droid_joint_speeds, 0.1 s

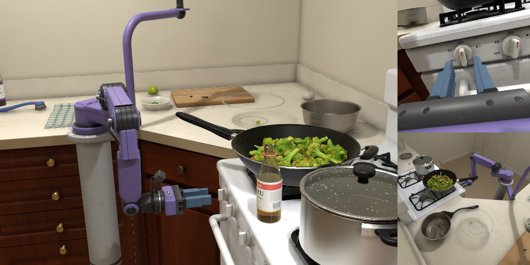R joints 6 32 84 113 95 91 -17, 471 -6 859, 69 72 -1, 72 -69 -1, 34. Camera 1167 -988 1463, -56 77 -32, 81 58 -3

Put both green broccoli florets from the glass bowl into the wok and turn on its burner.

[-0.19, -0.08, -0.02, -0.09, 0.26, 0.06, 0.11, 0.64]
